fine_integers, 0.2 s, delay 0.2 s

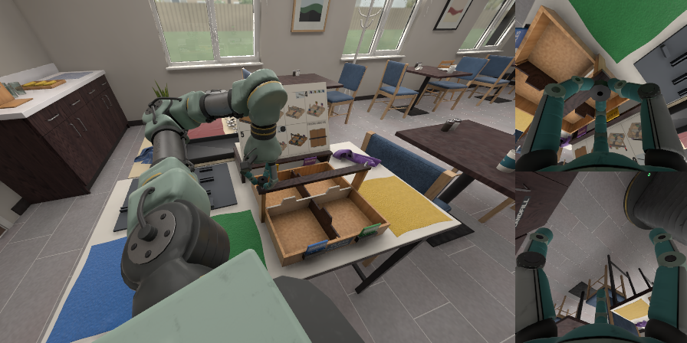R 335 -406 241, 0 0 -100, 0 100 0, 142, tips 0 -82 147, 71 41 147, -71 41 147. L 275 380 195, -1 0 -100, -89 46 0, 24, tips 0 20 145, 18 -10 145, -17 -11 145. Base. Head 58 40. Camera 68 72 542, 40 65 -64, 85 -53 0
33468,-40629,24117,4,-31395,-22,14210,0,-8182,14668,7069,4080,14675,-7070,4080,14674,27527,38003,19512,16225,-26838,-22,2442,0,1968,14506,1791,-1043,14513,-1717,-1068,14504,0,0,0,10122,6987

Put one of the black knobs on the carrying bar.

33476,-40619,24120,3,-31405,-26,14210,0,-8180,14669,7068,4079,14675,-7068,4079,14675,27515,37997,19232,16231,-26835,-21,940,0,495,13768,-329,19,13311,461,-41,13205,-1,-19,-4,10116,6987
